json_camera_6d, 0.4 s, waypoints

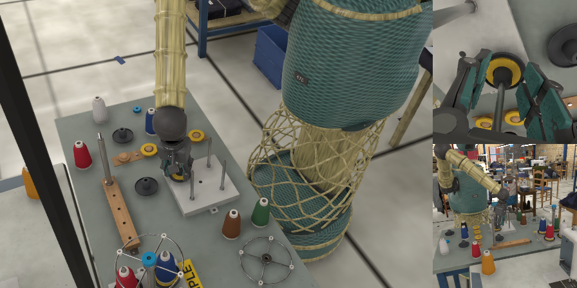R -112 73 1191, 0 54 84, -97 -22 14, 44. Base. Camera 980, 6 -70 -71
{"arm": {"position": [-0.112, 0.073, 1.191], "rotation": [-0.259, 0.812, -0.524, -0.966, -0.216, 0.144], "gripper": 0.044}, "base": [0.000, 0.000, 0.000]}

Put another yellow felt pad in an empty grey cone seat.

{"arm": {"position": [-0.115, 0.001, 1.130], "rotation": [-0.320, 0.787, -0.528, -0.947, -0.262, 0.184], "gripper": 0.044}, "base": [0.000, 0.000, 0.000]}
